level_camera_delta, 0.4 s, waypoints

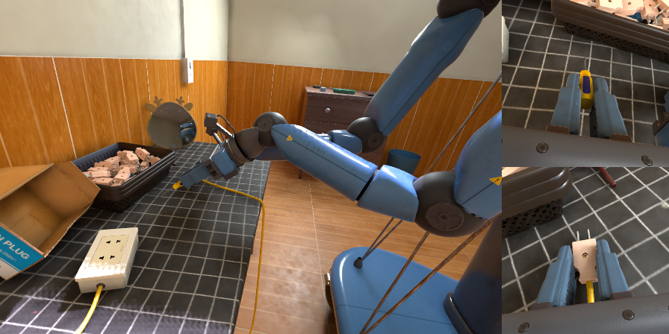R -156 338 688, -74 57 36, 44 -1 90, 25. L -127 268 518, -80 60 6, 7 1 100, 16. Camera 879, 3 40 91, 100 -7 0

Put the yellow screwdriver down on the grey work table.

R499500500500500500475 L479524501501500504485
